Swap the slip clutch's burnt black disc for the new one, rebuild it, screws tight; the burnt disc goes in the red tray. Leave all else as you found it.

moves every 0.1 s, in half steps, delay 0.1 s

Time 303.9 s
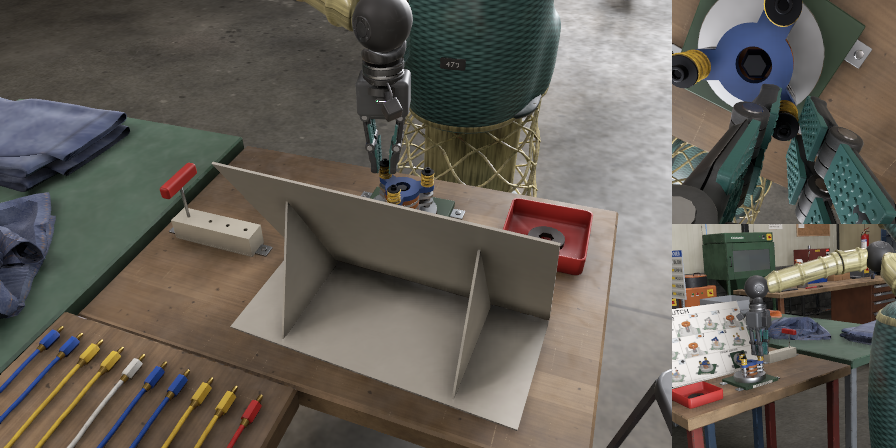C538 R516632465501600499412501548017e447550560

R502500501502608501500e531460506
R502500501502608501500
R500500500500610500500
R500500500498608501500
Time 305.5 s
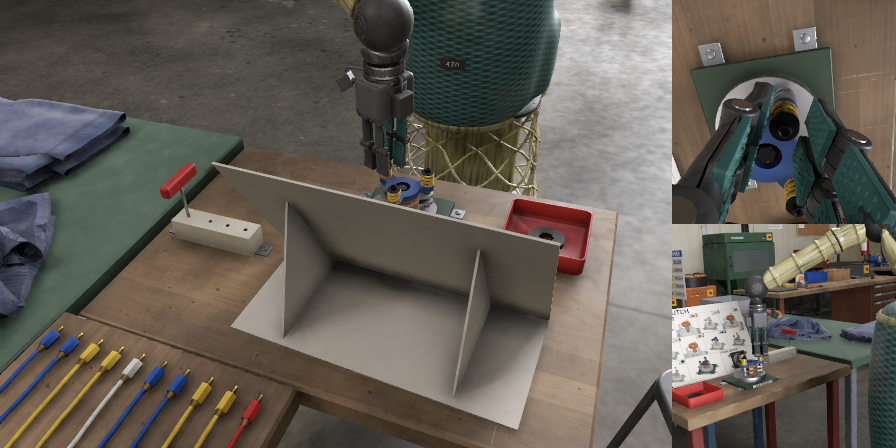C538 R516632465499600499569501572026e468527564

R498500501500398500500
R500500500500392500500
R502500499500392500500
R502500499500390500500
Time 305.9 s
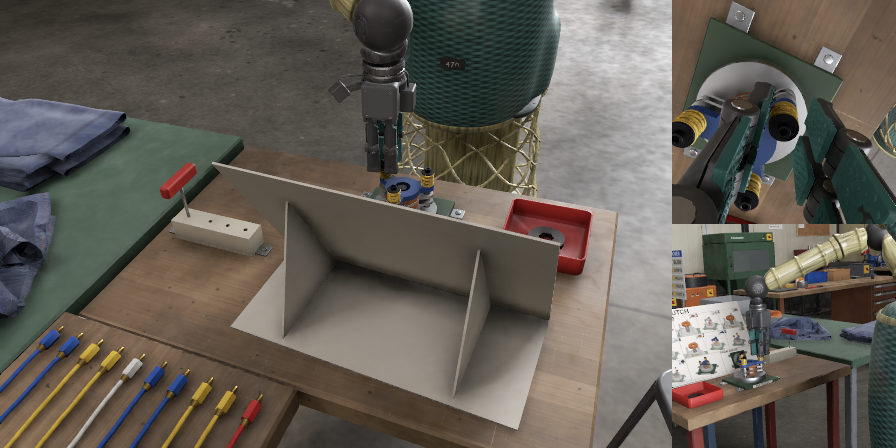C538 R516632465500600499507501600026e457538563

R500500500502390499500
R502502499502392499500
R502502499500392500500
R500500500500392500500
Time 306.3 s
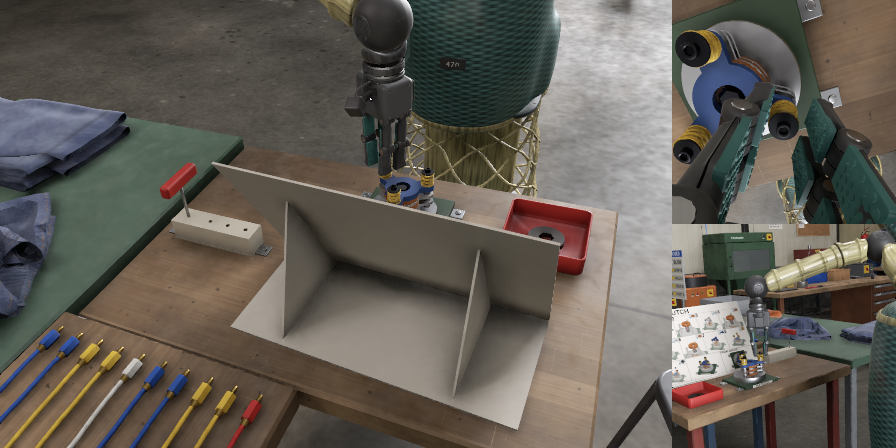C538 R516632465500600499424500565026e448548560

R501500502500392500500
R500500500500394500500
R502500499500396500500
R502500499500396500500
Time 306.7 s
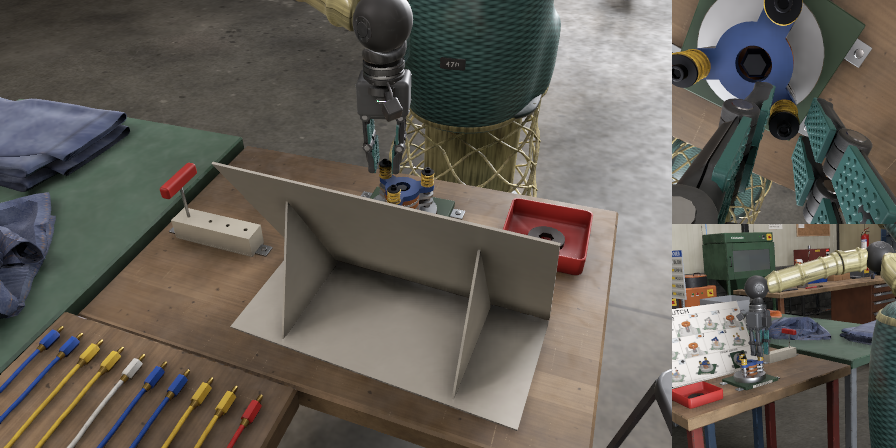C538 R516632465500600499400500499026e443557558

R501502502500396500500
R500500500500396500500
R500500500500396500500e483542490
R502500499500396500500
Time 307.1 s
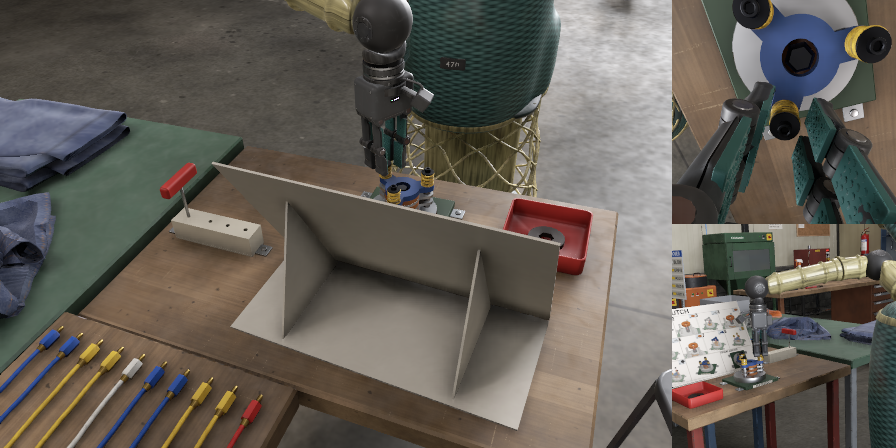C538 R516632465500600499431499428026e439565557

R500502500500396500500
R500500500500396500500
R500500500500396500500
R500500500501396502500
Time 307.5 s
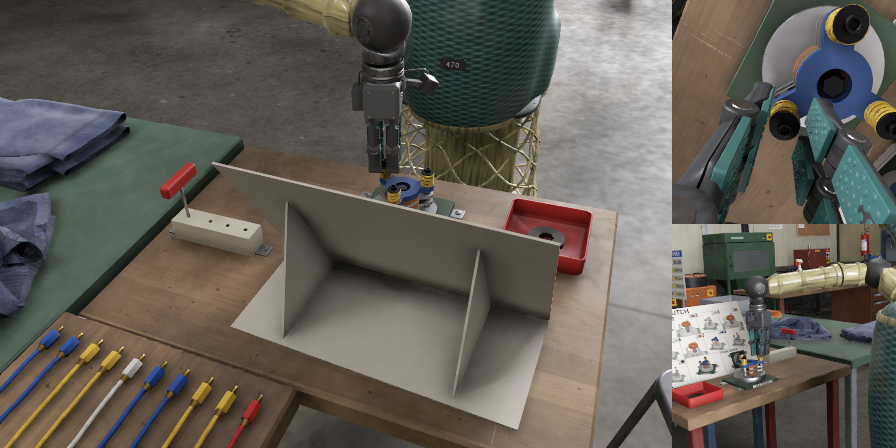C538 R515632465500600499503499400026e436572555

R502500499501396502500
R502500501500396500500
R500500500500396500500e492532492
R500500500500396500500
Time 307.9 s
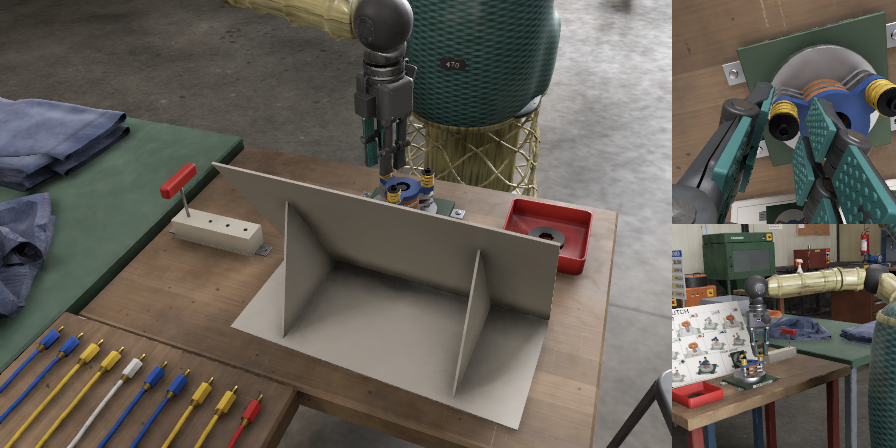C538 R515632465500600499580499440026e435578553

R500500500500396500500
R500500500500396500500
R500500500501398502500
R500502500501428502500
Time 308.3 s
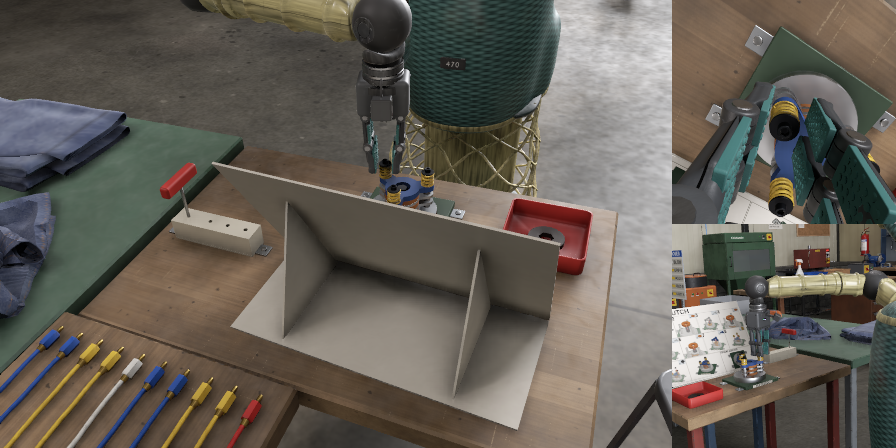C538 R515632465500600499599500515026e434583552

R502500499500470500500
hold
R501498502500500500474
hold
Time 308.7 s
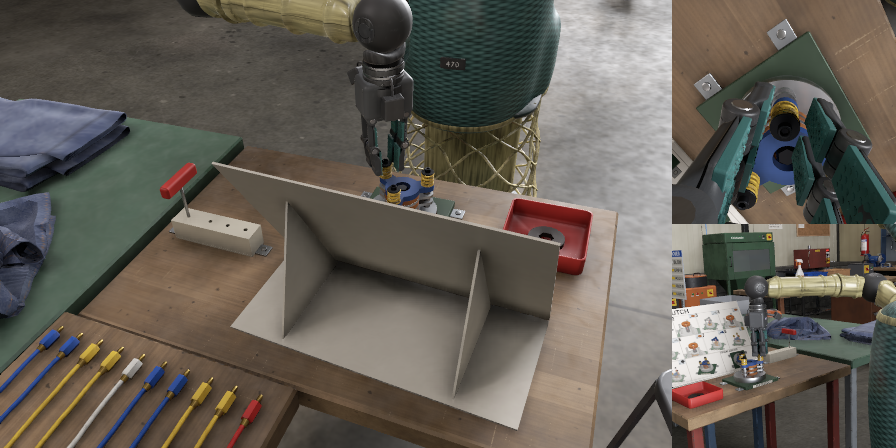C538 R515632465500600499596500528024e434584552

R500500500
R500500500
R500500500500502500500
R500500500500532500500e500500500
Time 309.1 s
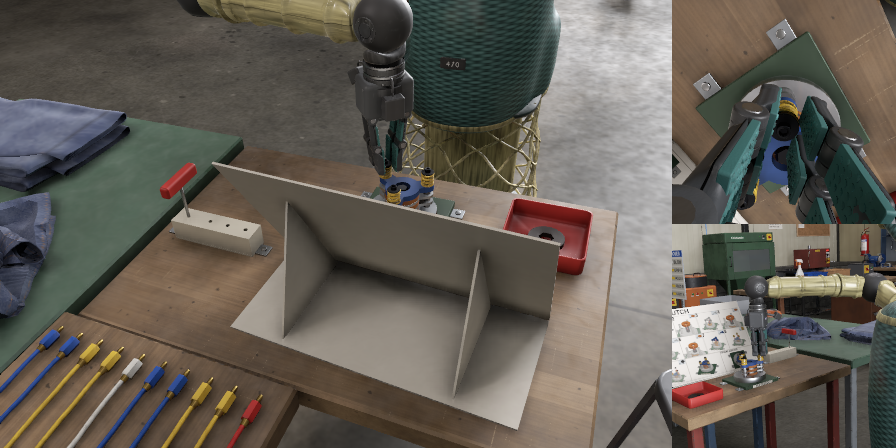C538 R515632465500600499596500528017e434584552

R500500500500574500500
R500500500500598500500
R500500500500604500500
R500502500500606500500
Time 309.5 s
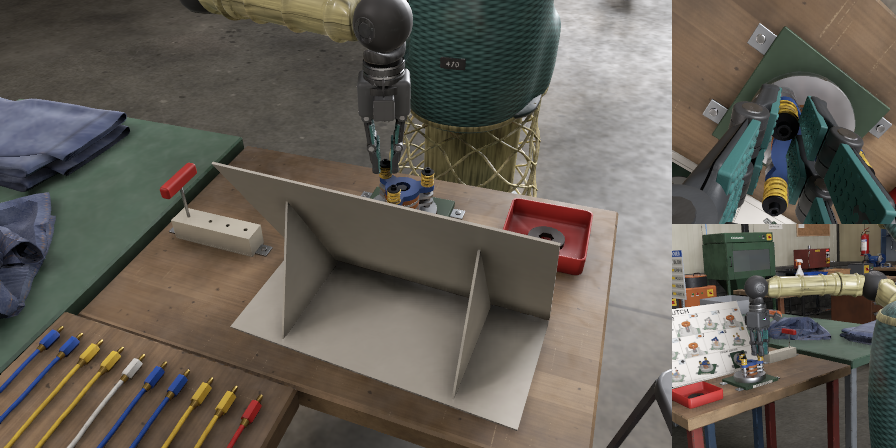C538 R515632465500600499593500463017e434580553

R500502500500604500500e505478505
R500502500500604500500
R500502500500604500500
R500502500501606502500
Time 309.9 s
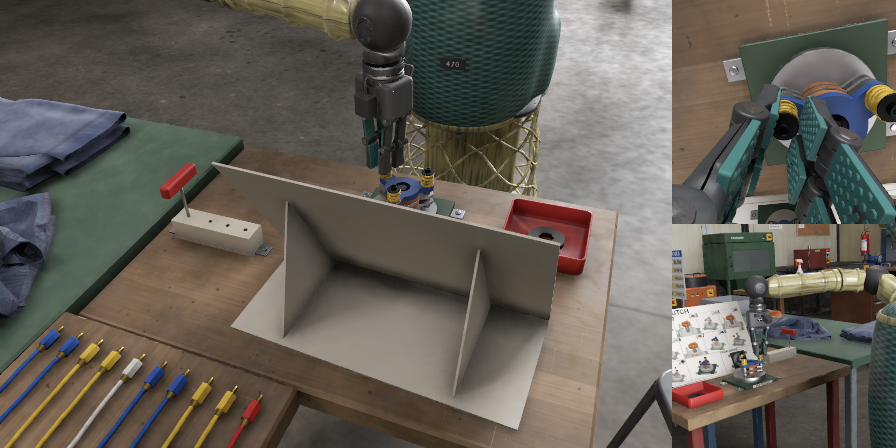C538 R515632465500600499547499412017e436574554

R500502500502606501500
R500502500502604499500e508476506
R501502502500604500500
R501502502500604500500
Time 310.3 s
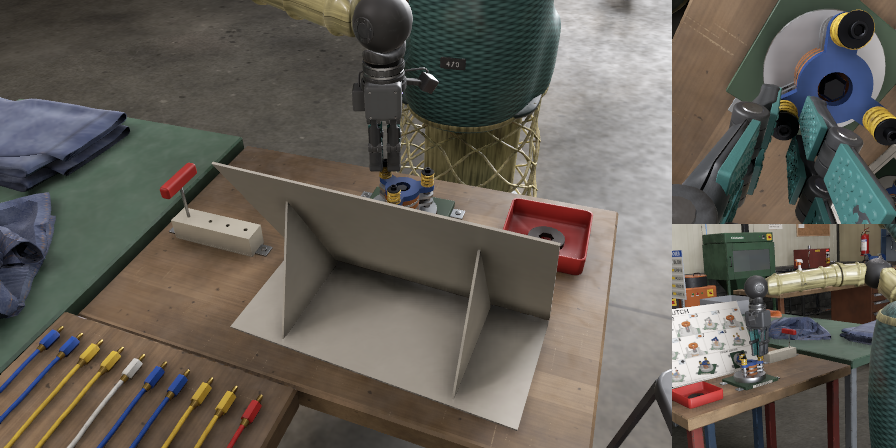C538 R516632465501600500470500405017e438568556

R501502502501604502500
R501502502501604502500
R500502500500604500500e514470507
R500502500500604500500
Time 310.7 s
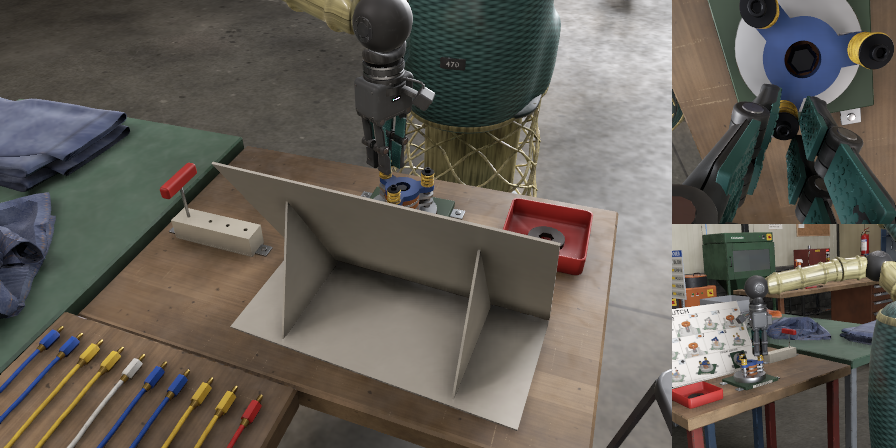C538 R516632465500600499411500455017e441560558

R500502500500604500500
R502502499501604502500
R500502500501606502500
R500502500500608500500
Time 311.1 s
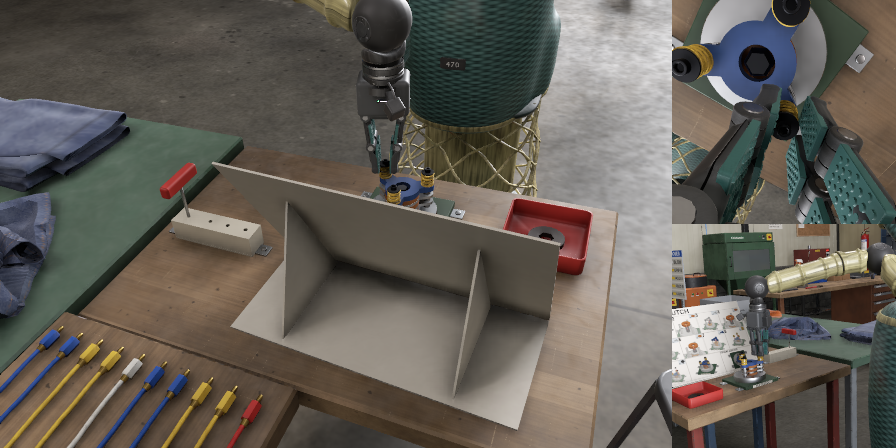C538 R516632465500600499405500532017e446552559

R501502502500610500500e525462508
R500502500500610500500
R500502500500608500500
R500502500501610502500
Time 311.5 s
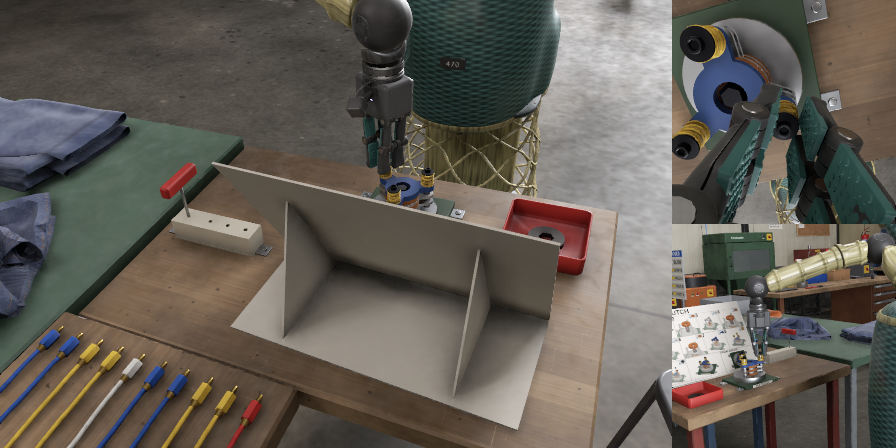C538 R516632465501600499460501592017e452543562

R500502500501610502500
R500502500501610502500
R500502500500610500500
R500502500500606500500
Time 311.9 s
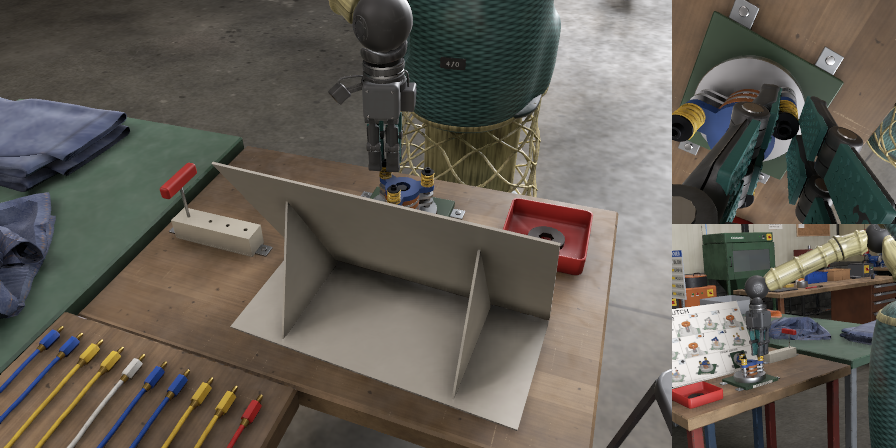C538 R516632465501600499551501586017e463532564

R500502500501570502500
R500502500501528502500
hold
hold
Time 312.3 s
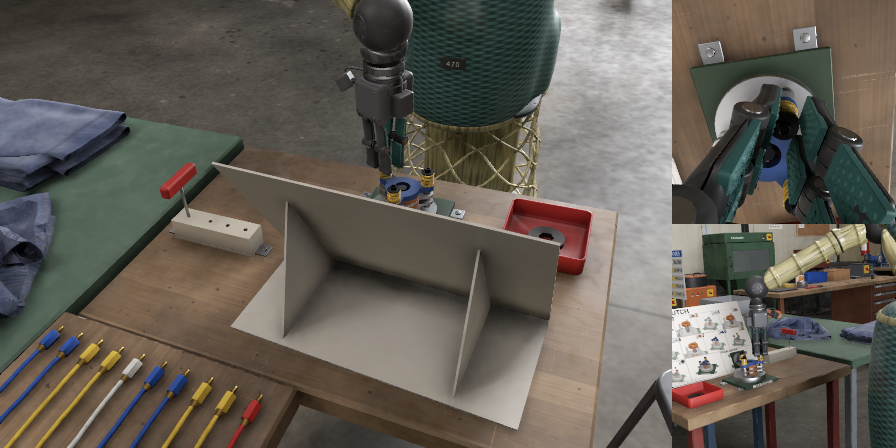C538 R516632465500600499576501565017e468527564

R500500500500500500500
hold
hold
hold
R500500500500500500500
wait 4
R500500500500500500510
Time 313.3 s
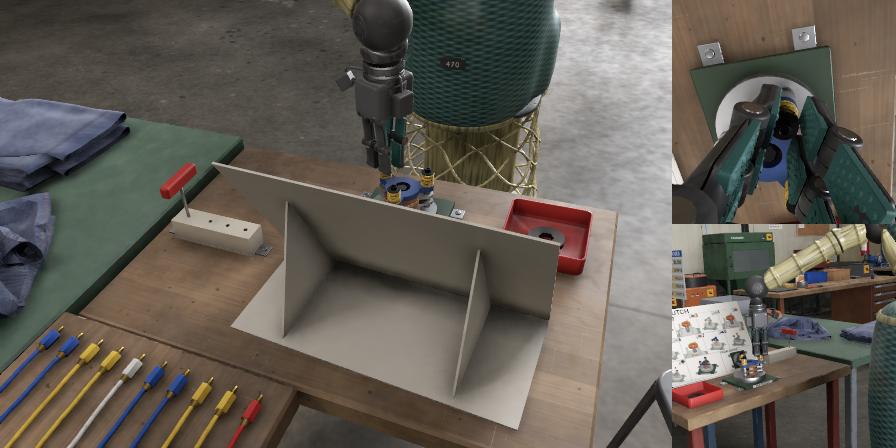C538 R516632465500600499576501565017e468527564

R500500500500500500509
hold
hold
R502500499500478500500
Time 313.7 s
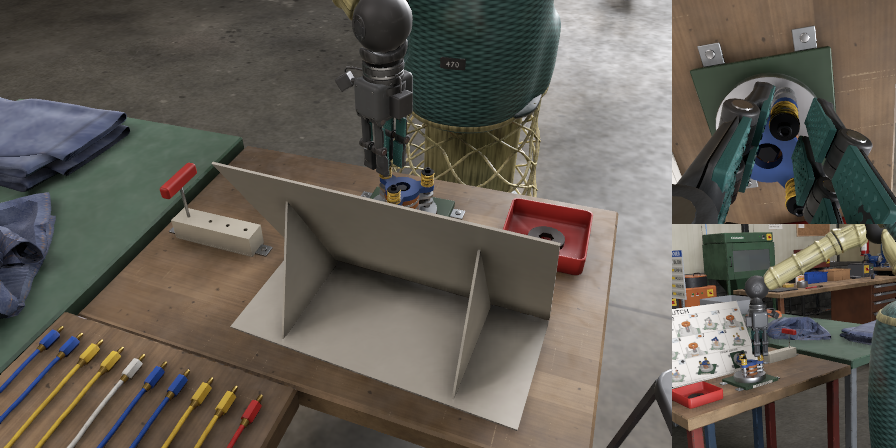C538 R516632465500600499576501565026e468527564

R502500499501438502500
R500502500501410502500
R500502500500398500500
R500500500500392500500
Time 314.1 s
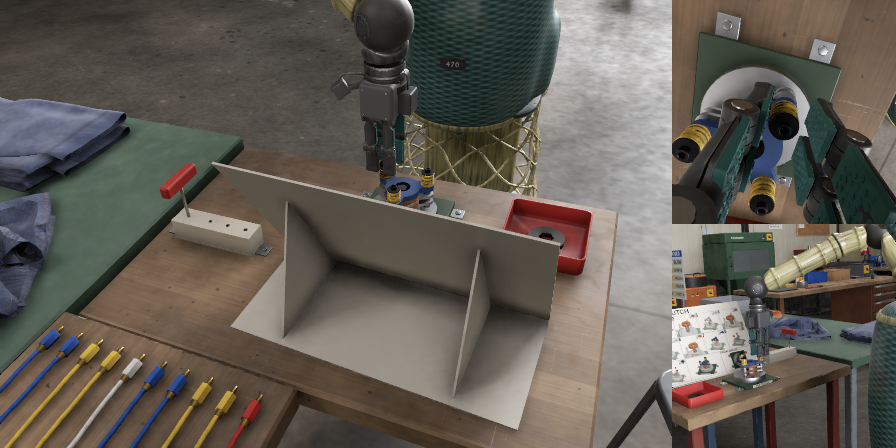C538 R516632465500600499515501599026e460535563

R500500500500390500500
R501502502502392499500
R501502502502392499500
R500500500500392500500
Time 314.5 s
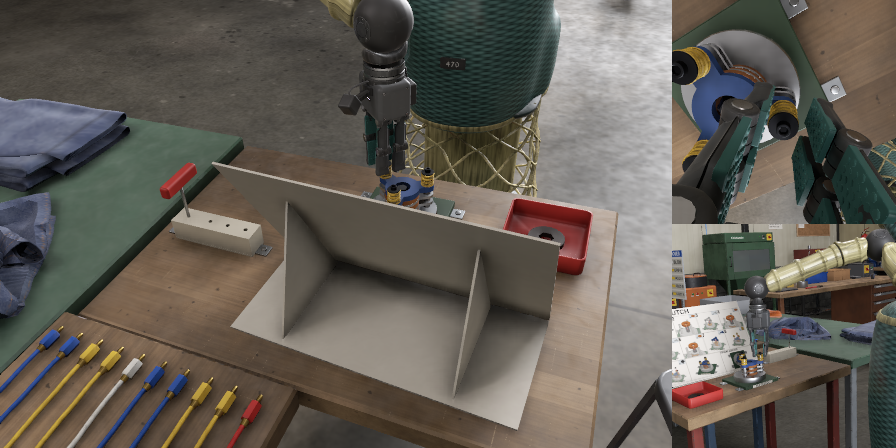C538 R516632465500600500445500584026e450546561

R502500499500390500500
R502500499500392500500
R500500500500394500500
R500500500500394500500
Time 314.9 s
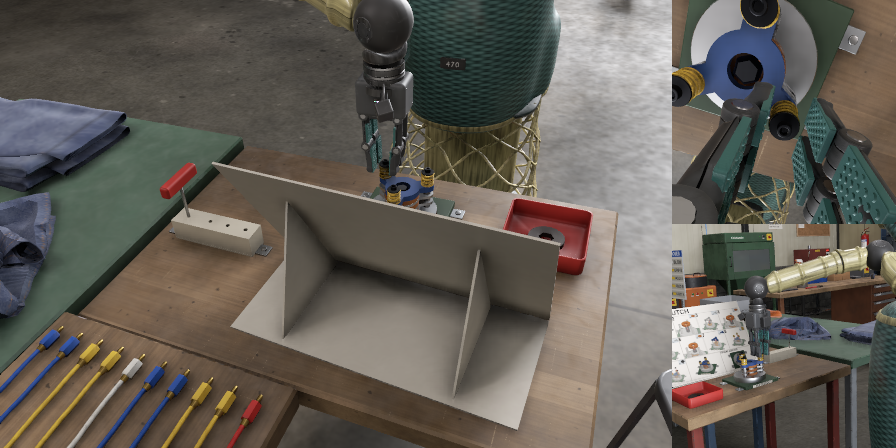C538 R516632465500600499401500517026e444555559

R500500500500396500500
R500500500500398500500
R502500499500396500500
R502500499500394500500
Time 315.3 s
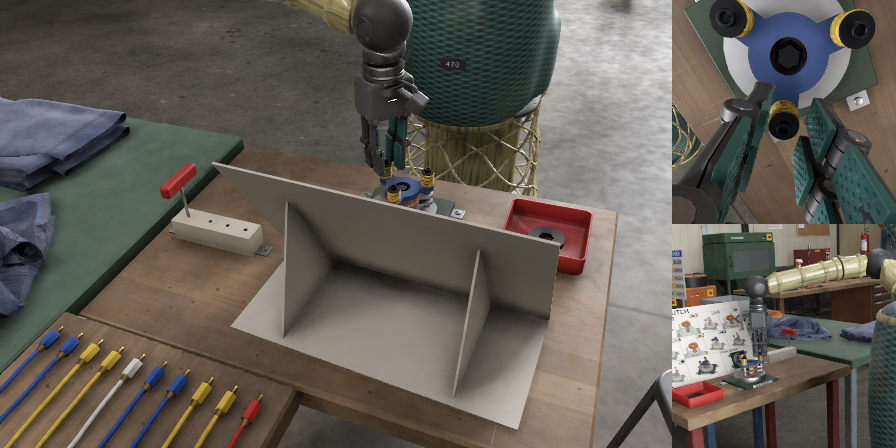C538 R516632465500600499426499433026e440563557

R500500500500396500500e485540490
R498500501500398500500
R501502502500396500500
R502500499500396500500
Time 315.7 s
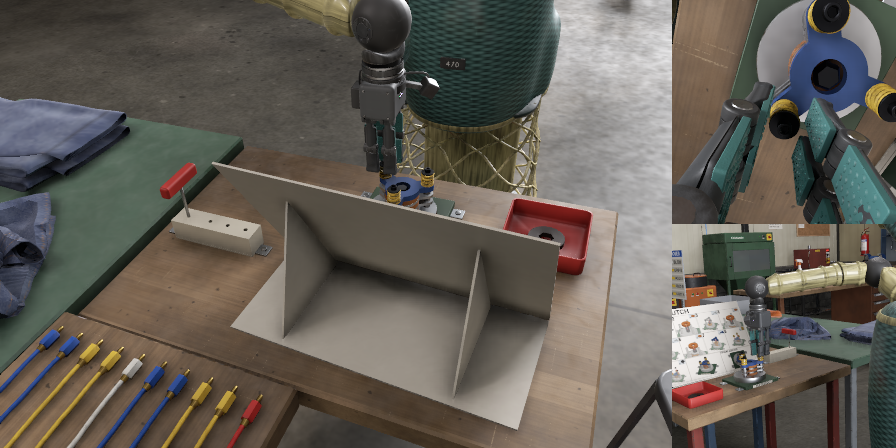C538 R515632465500600499486499401026e437570555

R502500499501396502500
R500500500501396502500
R500500500500396500500
R500498500500396500500e494532491
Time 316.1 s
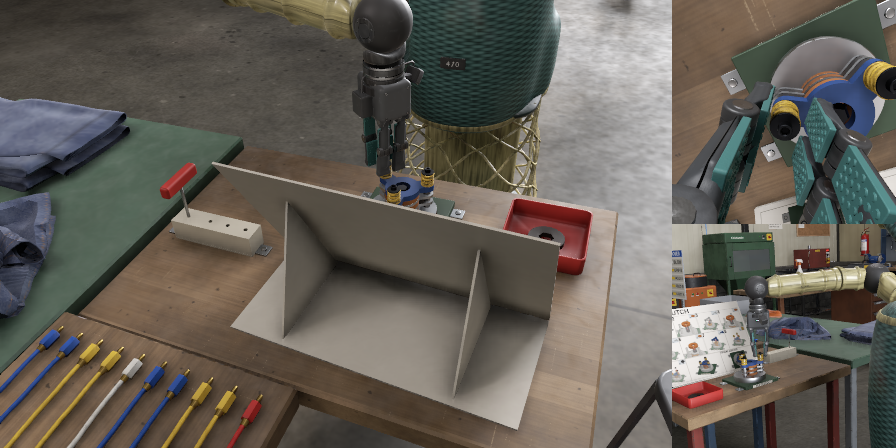C538 R515632465500600499568499427026e435576554

R500500500500396500500
R502502499500398500500
R502500499500396500500
R500500500501396502500
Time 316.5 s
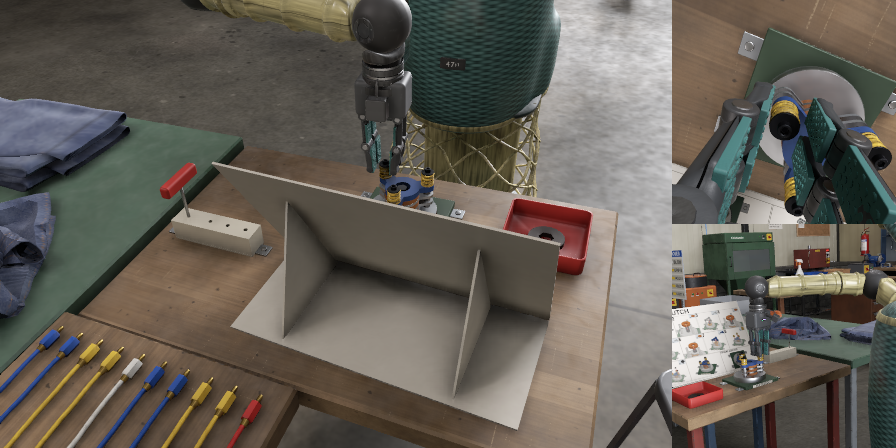C538 R515632465500600499599500488026e434582552

R500500500501414502500
R501500502500454500500
R501498502500486500500
hold
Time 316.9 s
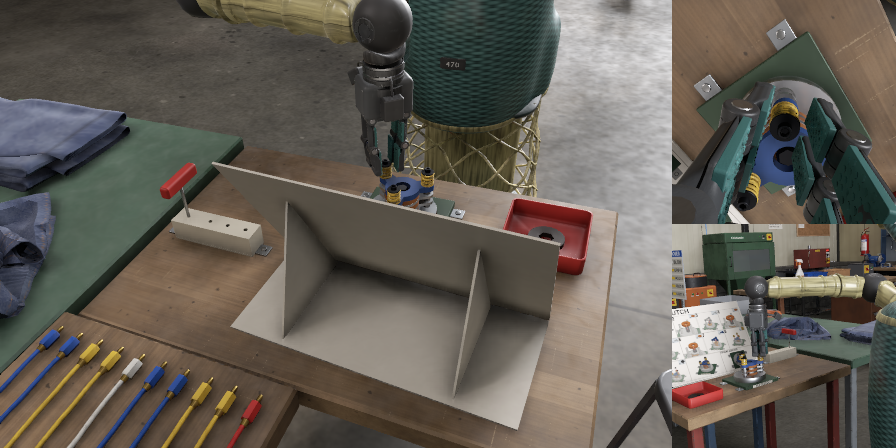C538 R515632465500600499596500528026e434584552

R502500499500500500474
hold
hold
hold
